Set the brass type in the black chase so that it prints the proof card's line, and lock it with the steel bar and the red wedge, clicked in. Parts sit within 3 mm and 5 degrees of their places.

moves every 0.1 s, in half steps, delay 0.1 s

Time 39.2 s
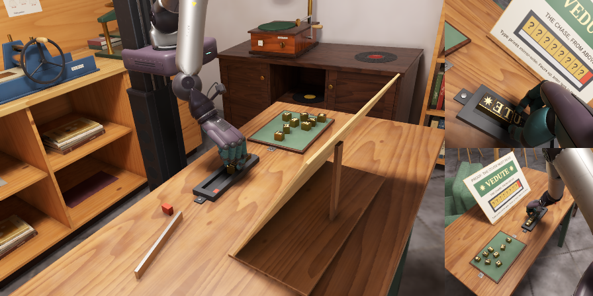C530 R492623452500600500580500440014t514527624i515567625m506545563r490542556l478542551e479498513

Rt501498500i500503500
Ri500501500
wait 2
Rt500498500m500500502r500499502l500499501
Ri500501500m500499506r501497503
Rt500498500m500498507r500499505l500499504
Rm500499507r500500504l501499503
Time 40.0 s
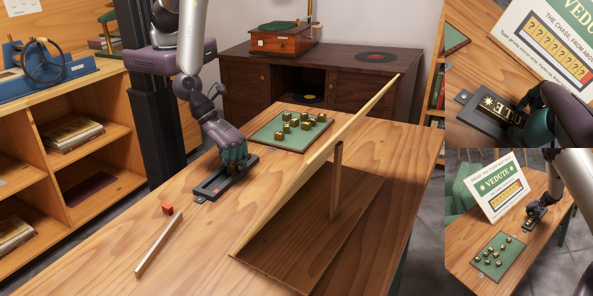C530 R493623452500600500580500440018t515524624i515570625m506544567r490540558l478541552e479498513

Ri500501501m500500505r500500503l501499506
Rm500501503r500500502
R499496502m500500502r500500502l501499504
R498478504m500500502r500500502l500500502
R503458508500496500500r500500502l500500501
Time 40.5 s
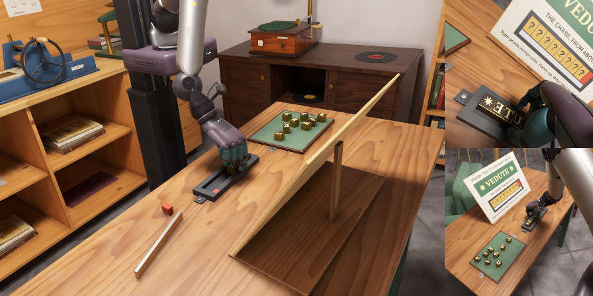C530 R493623452500600500580500440019t515523624i515572626m506543573r490540563l479539559e479498513

R519444533500484500500r500500502
R539444563500466500500r500500502
R560460597500450500500
R572478617500440500500
R580490628500434500500
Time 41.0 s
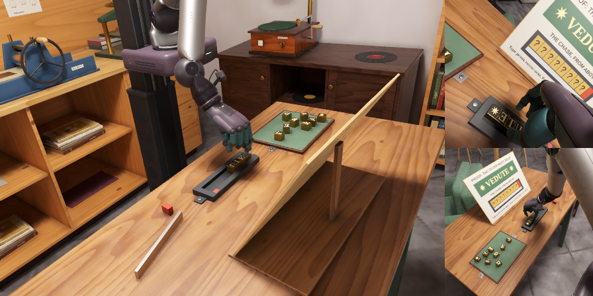C530 R500614464500600500591500459019t515523624i515572626m506543574r490540566l478539559e481490520

R583496631500432500500
R583498631500430500500
R583500631500430500500
R582500633503430499500
R582500633503432499500
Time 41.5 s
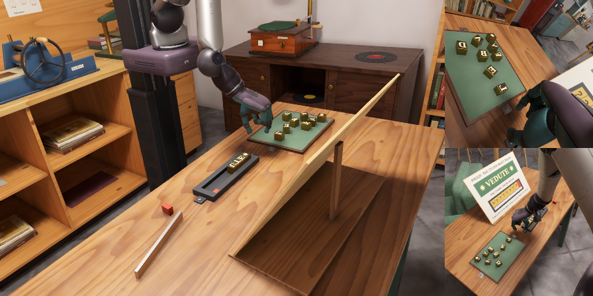C530 R515614487500600499600500501019t515523624i515572626m506543574r490540566l478539559e486486528

R583498634503432499500
R583498631500432500500
R580498628500432500500
R574498618500436500500
R563500600500446500500
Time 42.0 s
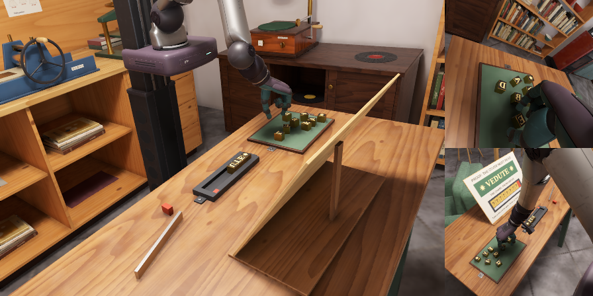C530 R532614512500600500589500545019t515523624i515572626m506543574r490540566l478539559e494485538

R549500580500458500500
R529500552
R515498528
hold
R499498502501498498500
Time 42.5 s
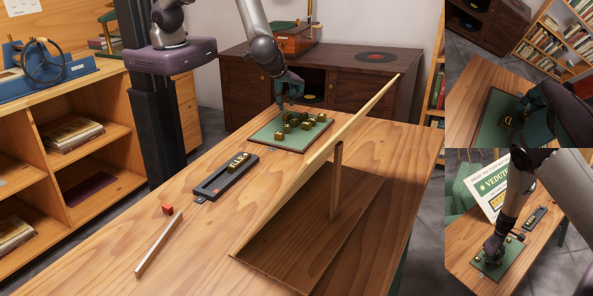C530 R540614525500600500576501564019t515523624i515572626m506543574r490540566l478539559e498486542

hold
hold
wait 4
R496498498
hold
hold
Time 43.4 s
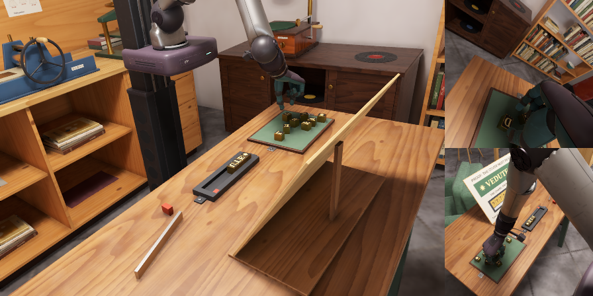C530 R540614525500600500576500565019t515523624i515572626m506543574r490540566l478539559e498486542

R498514499
R498530499
R498542499
R496544498t500505500i500493500
R497534501500500500500
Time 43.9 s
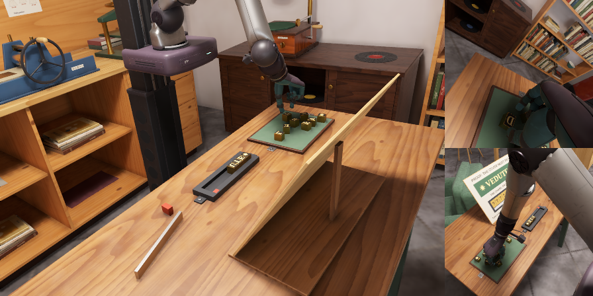C530 R540618525500600500576500565019t515523624i515571626m506543574r490540566l478539559e500490539

R497522501t500505500i500493499
R497510501t500504500i500497499
Rt501502499i501495499
Rt501509498i502489498m500500498r500500498l501500499
Rt501515496i502483495m500500497r500500497l501500497
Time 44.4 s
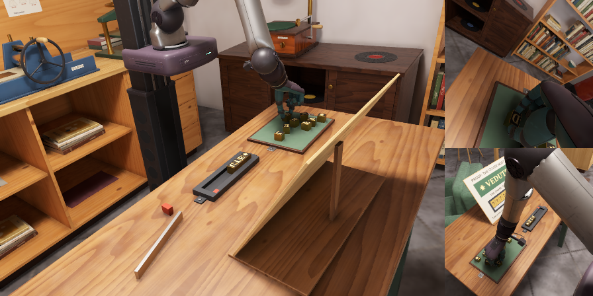C530 R540622525500600500576500565011t515528624i516564626m506543574r490540566l479539559e501492538

Rt501517495i502482494m500500497r500500497
Rt502518495i503482494m500500497r500500497l501500497
Rm500500497r500500497
Rm500500497r500500497l500500498
Rm500500497r500500497l500500498
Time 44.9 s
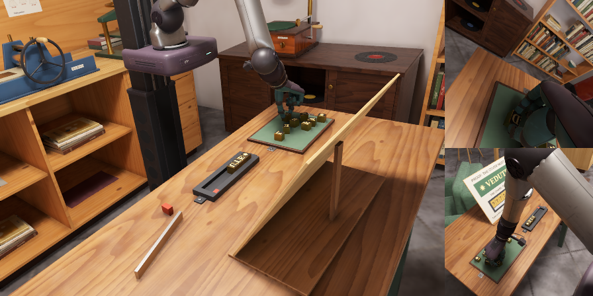C530 R540622525500600500576500565010t515529624i515563625m507543569r490540561l479539555e501492538

hold
R497496501m500500497r500501497l500501498
R497480501
R496462495500502500500m500500497l500501498
R480446474500512500500
R463442447500526500500m500501498r499501499l500501499e456460497
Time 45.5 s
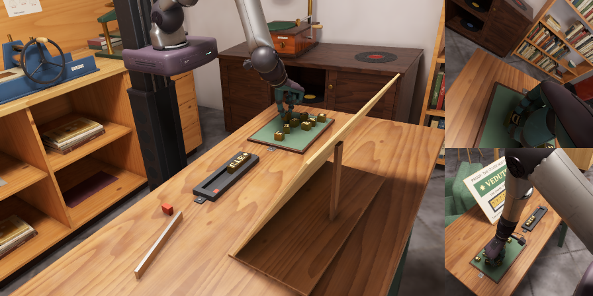C530 R539619525500600500577500564010t515528624i516563625m507544564r490541557l479541552e499489540

R441458415500542500500
R427476394500552500500
R419492383500558500500m500501500r500502499
R416500379500560500500
R416502377500560500500
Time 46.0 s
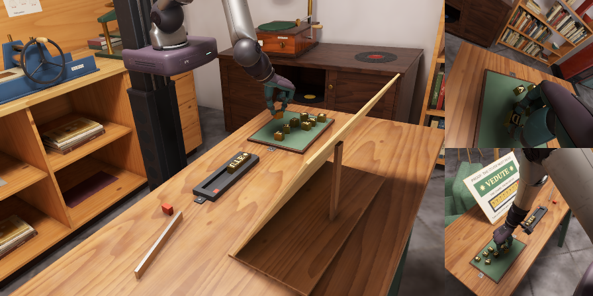C530 R528613507500600500592500539011t515528624i516563625m507545563r490543556l478541551e491485534

R413502378500560500500
R414502376500560500500
R416502377500562500500
R415502379498562499500
R415502379497562501500
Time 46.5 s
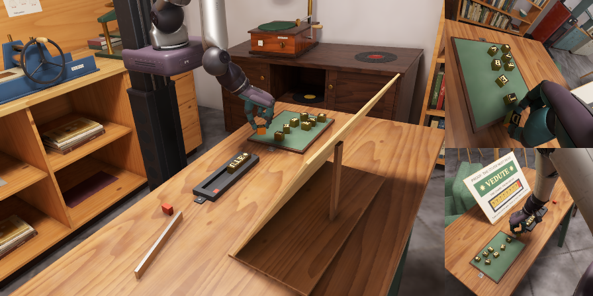C530 R512614483500600501600500499011t515528624i516563625m507545563r490543556l478541551e484488525

R415500379497560501500
R416502379499560502500
R419502383500558500500
R426502391500554500500
R436500408498546499500
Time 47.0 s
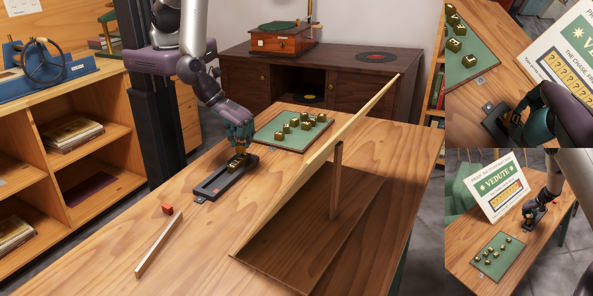C530 R495614459500600501591501459011t515528624i516563625m507545563r490543556l478541551e479493517

R449500428498536499500
R467498456497524501500
R483498477
hold
hold
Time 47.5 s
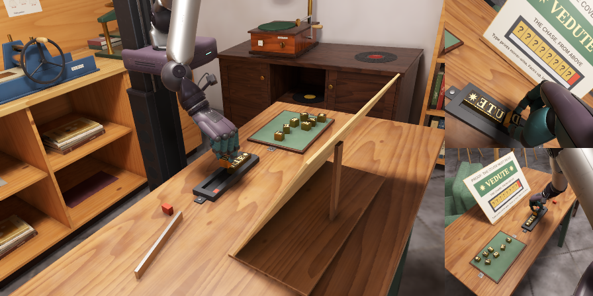C530 R488615447500600500581500442011t515528624i516563625m507545563r490543556l478541551e478495514

hold
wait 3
R501498503
R502498505
hold
hold
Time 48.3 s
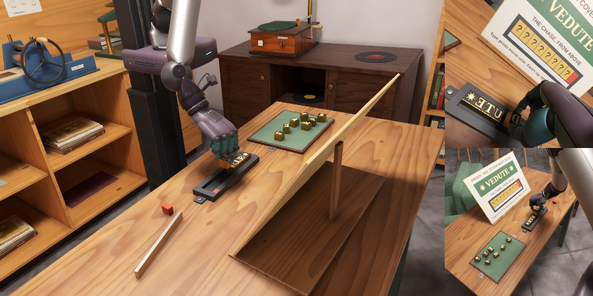C530 R488615447500600500581500441011t515528624i516563625m507545563r490543556l478541551e478495514

hold
hold
R500514500
R500530500
R500542500
R500544500
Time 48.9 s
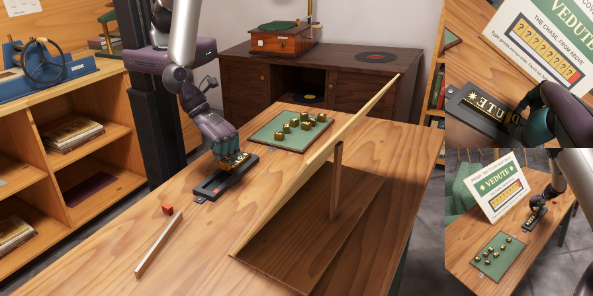C530 R488618447499600500581500441011t515528624i516563625m507545563r490543556l478541551e478497513

R504530502
R507518504
R510506503
R509502505
hold
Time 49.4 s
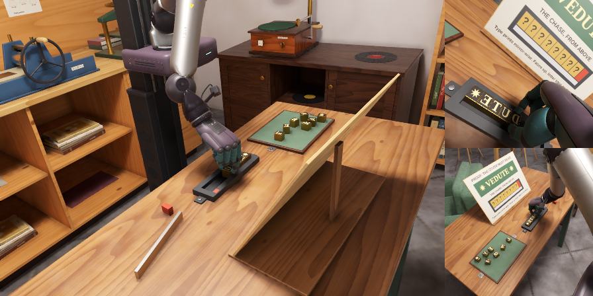C530 R489623447499600500581500441011t515528624i516563625m507545563r490543556l478541551e479500511

R503502504t502514496i502487496
Rt501505499i501496499
Rt500499500i500501500
Rt500497500i500503500
Rt500496500i500505500
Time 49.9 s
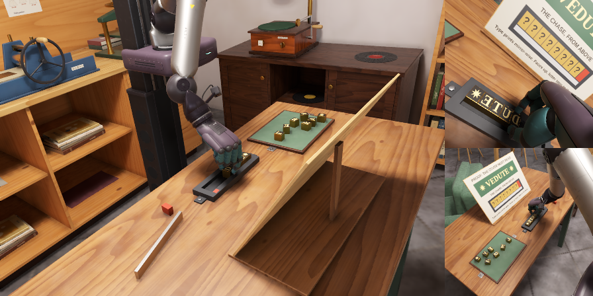C530 R489623447500600500581500441015t515525625i516565625m507545563r490543556l478541551e479501511

Rt501495500i500507500m500498503r500498504l500500503
Rm500498507l500499503
R497498501t500499500m499499508r500498507l501498506
Rm499500506r500500504l500499503
Rm500500504r500500504l500500503
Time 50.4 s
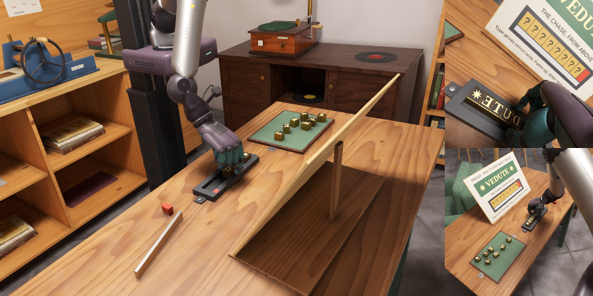C530 R490623447500600500581500441021t515521625i516572626m506543571r490541562l478540556e479501511

Rt500501500l500500502
Rm500500502r500500502
Rr500500502
Rl501500501
Rr500499501
R499496502
R499480502l500499501
R503460506500496500500
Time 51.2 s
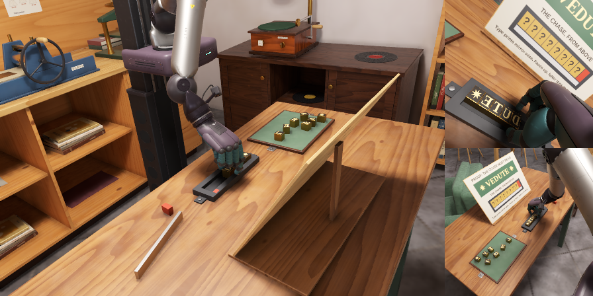C530 R489623447500600500581500441020t515522625i516572626m506543574r490540566l479539559e479500511

R520446526500476500500
R539444550501452498500
R560460574501426498500
R572476587500410500500
R578490597500400500500
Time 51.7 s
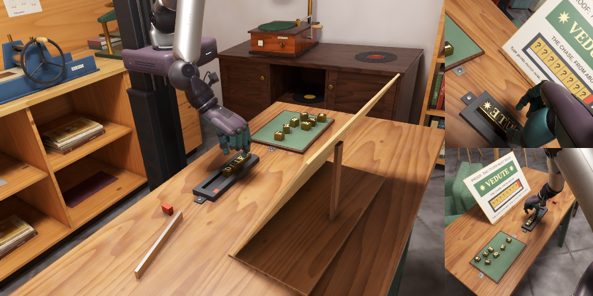C530 R499614458500600499597500477020t515522625i516572626m506543574r490540566l479539560e480494516

R580496601500396500500
R582498602503396499500e532510512
R582500602503396499500
R582500602502396501500
R582500602500396500500
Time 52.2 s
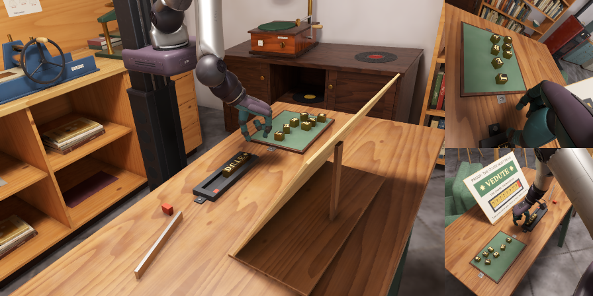C530 R513614476500600500592500539020t515522625i516572626m506543574r490540566l479539560e487496519

R582500602500396500500
R580498601502398501500
R578498597502400501500
R573500590502408501500
R561500577500422500500
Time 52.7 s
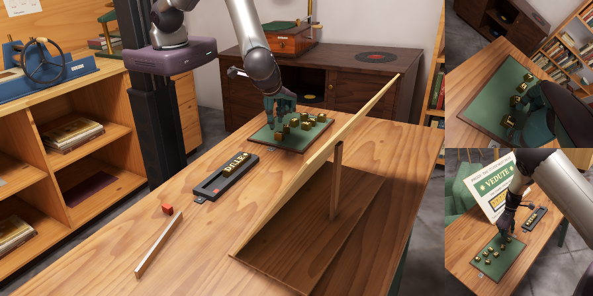C530 R529614495500600500546501589020t515522625i516572626m506543574r490540566l479539560e499500527

R547498561501438498500
R530498538500460500500
hold
hold
hold
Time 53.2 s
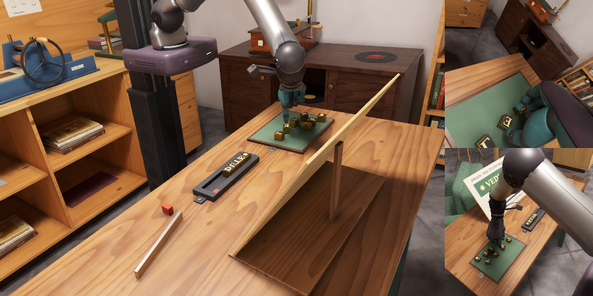C530 R536614503500600499519501598020t515522625i516572626m506543574r490540566l479539560e504502531

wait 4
R496500500
hold
hold
hold
R498514499501502498500
R498528499e499520484
R496542498
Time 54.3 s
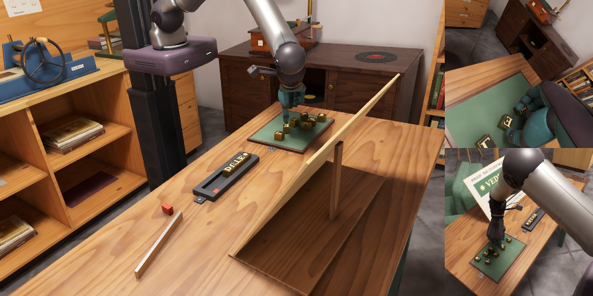C530 R536615502500600500520500598020t515522625i516572626m506543574r490540566l479539560e504503530

R496544498t500506500i500495500
R497534501
R497522501t499505500i499495500
Rt500505500i500495500
Rt500505500i500494500
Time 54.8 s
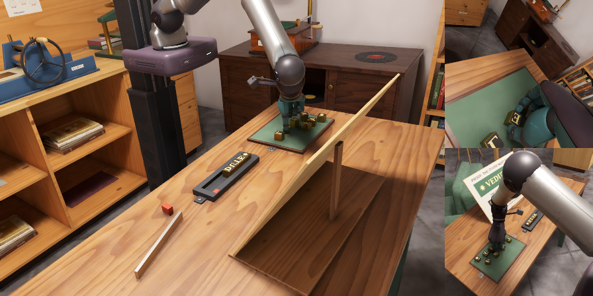C530 R536622502500600500520500598011t515529625i515566626m506543574r490540566l479539560e505507528

Rt500502499i500496499
Rt501508497i501490497m500501498r500501498l500501498
Rt501515495i502484495m500500497r500500497l501500497
Rt502518495i503483495m500500497r500500497l501501497
Rm500500497r500500497l501501497
Rm500500497r500500497
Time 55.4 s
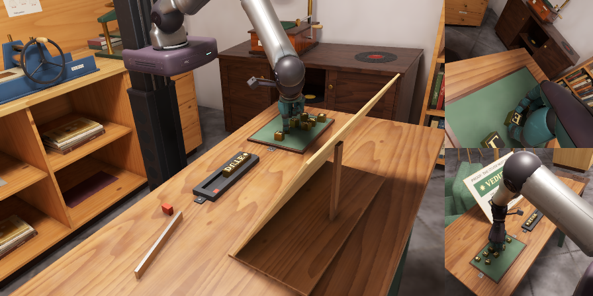C530 R536622502500600500520500598009t515530624i516565626m506544570r490540563l479540556e505507528

Ri502483494m500500497r500500497l500500498
Rm500500497r500500497l500500498
R499496502
R497480501m500500497r500501497l500501498
R495460497500504500500
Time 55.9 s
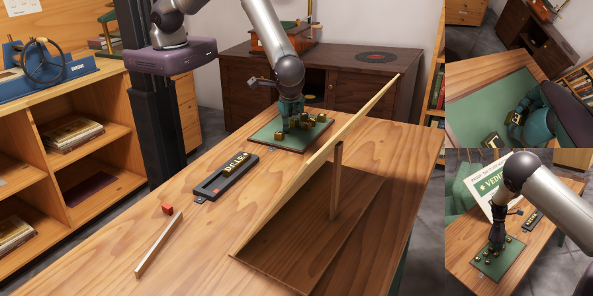C530 R536622502500600500520500598009t515530624i515564625m506544566r490540558l479540553e505507528

R476444476500524500500
R457442453500548500500m500501498r500501499l500501499
R433458424500572500500
R418478407502588501500
R409494398502598501500r499501499l500500499e431480450
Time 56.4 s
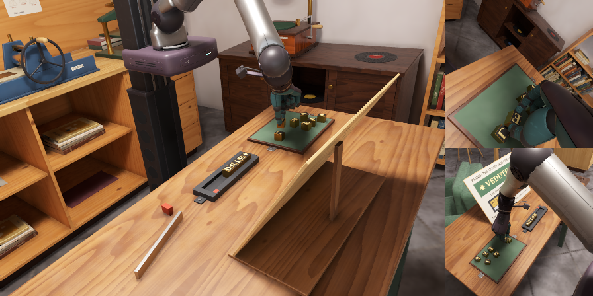C530 R527613493500600500550500587010t515530624i515564625m506545563r490542557l478542551e497499526

R406500394500602500500
R404502394500604500500
R404502394498604499500
R406502394498604499500
R404502394498604499500
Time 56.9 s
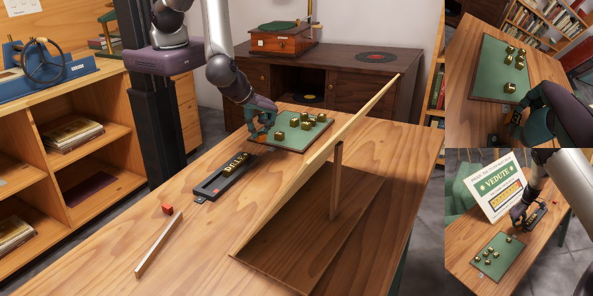C530 R508614470500600500596500527010t515530624i515564625m506545563r490542556l478542551e485497517

R406502394500604500500
R406504394500602500500
R409504398499598502500
R416504406499592502500
R428500422497578501500
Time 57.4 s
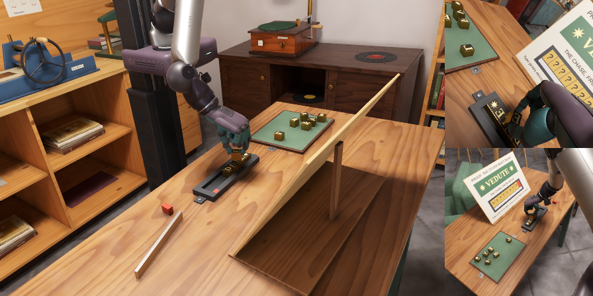C530 R492615451500600501594500466010t515530624i515564625m506545563r490542556l478542551e478497513

R444500439498562499500
R465498464498540499500
R482498482
hold
hold
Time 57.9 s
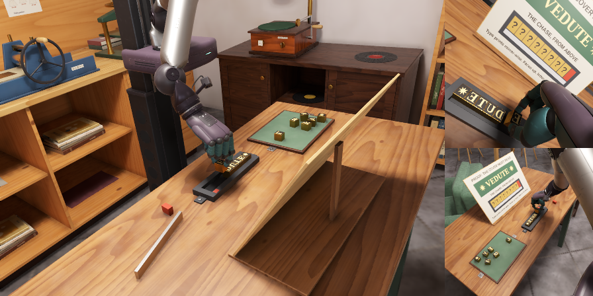C530 R484615443501600501581500441010t515530624i515564625m506545563r490542556l478542551e476497512

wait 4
R501498503
hold
hold
R501514503499500502500
R501530503
R501542503
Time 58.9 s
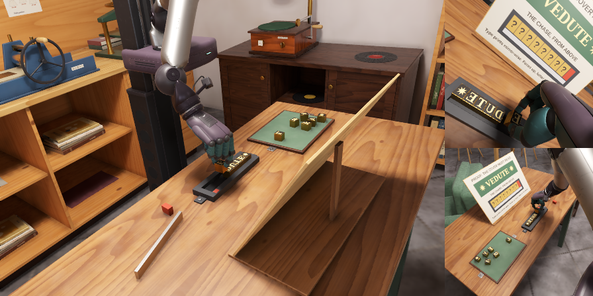C530 R485616443500600500581500441010t515530624i515564625m506545563r490542556l478542551e476498511

R501544503
R503532504
R504518505
R509506505
R509500505
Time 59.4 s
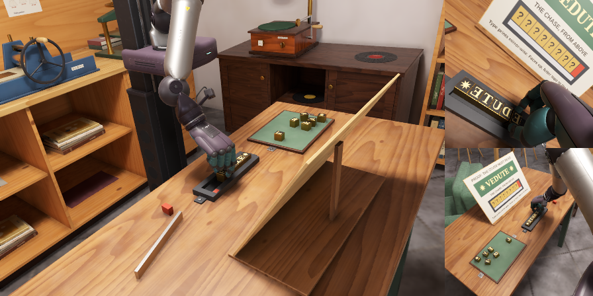C530 R485623443500600500581500441010t515530624i515564625m506545563r490542556l478542551e477502509

R507500504
R504502502t501513496i502488496
Rt501505499i501496499
Rt500499500i500501500
R501500503t501498500i500504500
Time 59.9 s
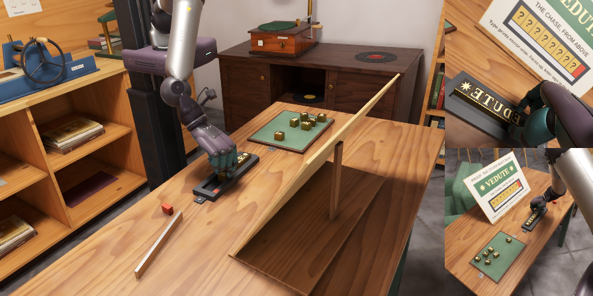C530 R486623443500600500581500441012t515527625i516565625m506545563r490542556l478542551e477503509

Rt501496500i500506500
Rt501495499i500506500m500499505r500500503l501498504
Rm500498507r500499504l500499503
Rt500498500m500499507r500498507l501498506
Rm500500506r500500504l500499503
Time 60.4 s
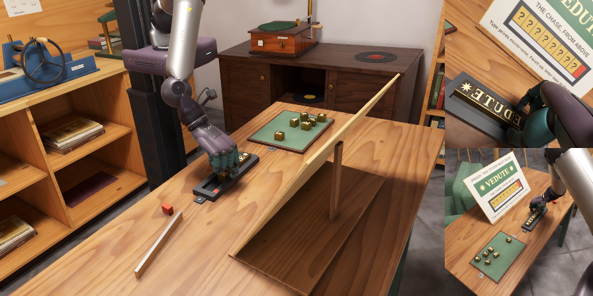C530 R486623443500600500581500441020t515522624i515571625m506543570r490541561l478540555e477503509

Rr500500503l500500503
Rt500501500r500500502l500500502
Rr500500502
Rm500500501r500500502l501500501
Rl501500501
Rr500499501
R499494502
R499478502
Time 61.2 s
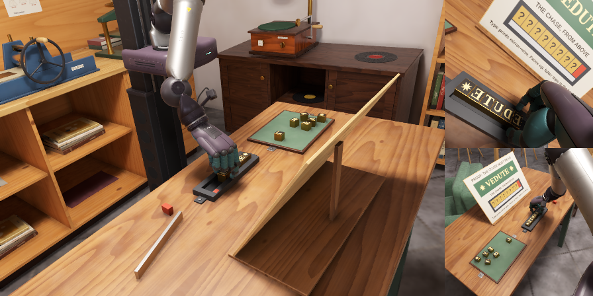C530 R486623443500600500581500441020t515522624i516572625m506543574r490540566l479539559e477503509

R503458506
R526446527e506452537
R554444553498498499500
R583460579500494500500
R598476597500494500500
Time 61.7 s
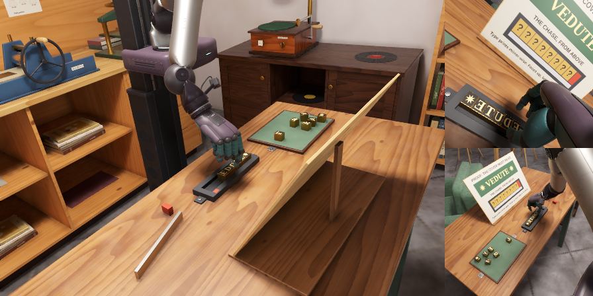C530 R495614451500600500582500442020t515522624i516572625m506543574r490540566l479539559e479494516

R607490606500492500500
R608496608500492500500
R608500608500492500500
R608500608500492500500
R611500608
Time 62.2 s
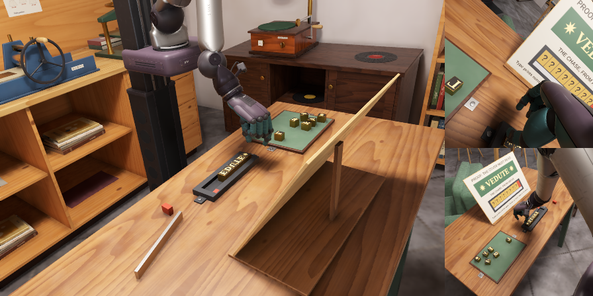C530 R516614472500600499584500446020t515522624i516572625m506543574r490540566l479539559e487487528

R611500608502494501500
R611498608502492501500
R610498609500492500500e550492569
R610498609500492500500e552496573
R608500608500492500500e553500575
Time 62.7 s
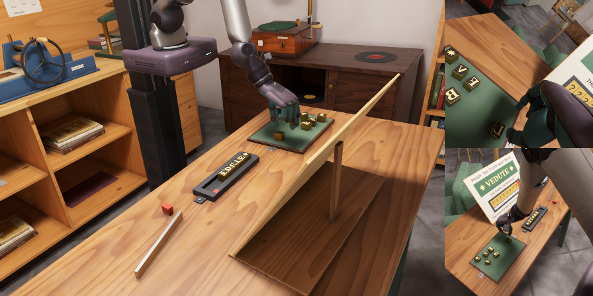C530 R536614491500600500587500450020t515522624i516572625m506543574r490540566l479539559e496485541

R605500605
R598500597500494500500
R585498583501494498500
R567498567
R541498542
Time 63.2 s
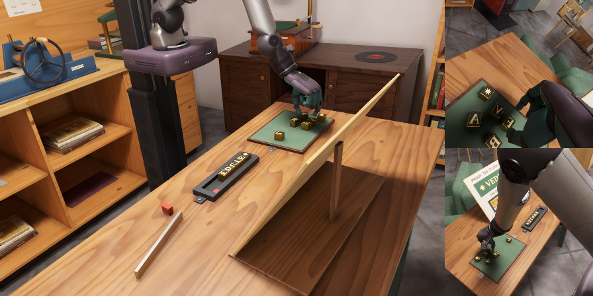C530 R555614509500600500589500454020t515522624i516572625m506543574r490540566l479539559e503485553

R520500522
hold
hold
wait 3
R496498498
R495498497
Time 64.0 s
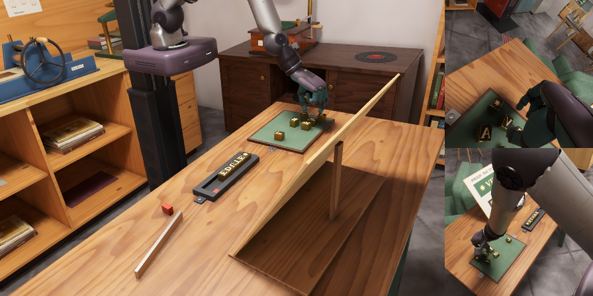C530 R558614511500600500589500454020t515522624i516572625m506543574r490540566l479539559e504486555

hold
hold
hold
R497514501
R496528500
R497542501
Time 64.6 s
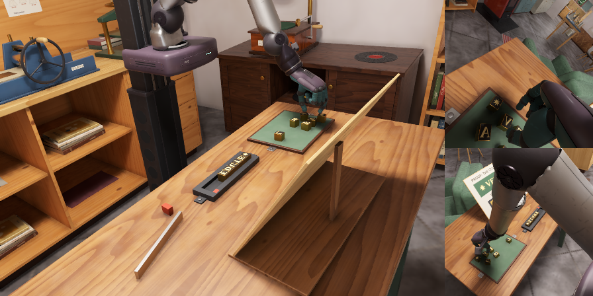C530 R558615511500600500589500454020t515522624i516572625m506543574r490540566l479539559e505487555

R496542498t500505500i500496500
R498534499
R496522500t500504500
R497510501t500504500i500496500
hold
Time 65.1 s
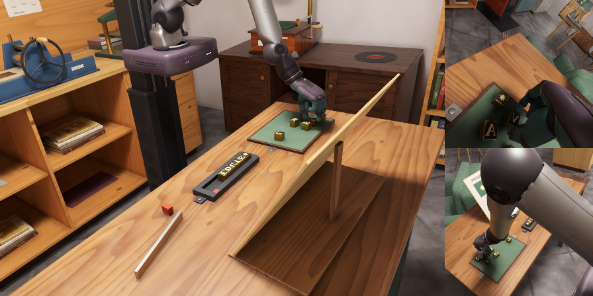C530 R558622511500600500589500454013t515527624i516568625m506543574r490540566l479539559e510492555

Rt500504500i500496500
Rt500503499
Rt500509498i501491498m500500498r500500498l500500499
Rt501515495i502485495m500500497r500500497l500500497
Rt501516495i502484495m500500497r500500497l501500497
Rt501517495i502484495m500500497r500500497
Rm500500497r500500497l501501498
